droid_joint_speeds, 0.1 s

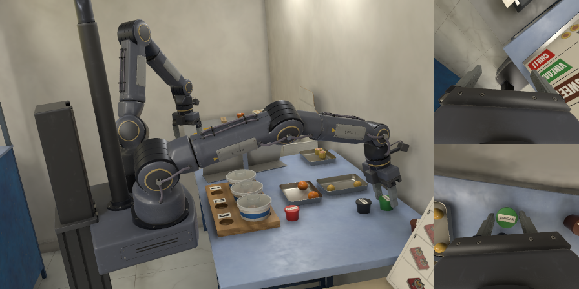R joints 9 75 10 33 -32 61 4, 729 -263 881, 21 0 -98, 0 -100 0, 55. L joints -14 14 -56 116 -5 43 -1, 315 421 992, 0 0 -100, 57 -82 0, 110. Torso joints 576. Base. Camera -103 -1219 1472, 30 91 -29, 93 -34 -11

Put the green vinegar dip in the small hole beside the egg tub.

[0.02, 0.03, 0.03, -0.08, 0.04, 0.06, -0.05, 0.63, 0.00, 0.00, 0.00, 0.00, 0.00, 0.00, 0.00, 0.00, 0.000, 0.000, 0.000, 0.00]
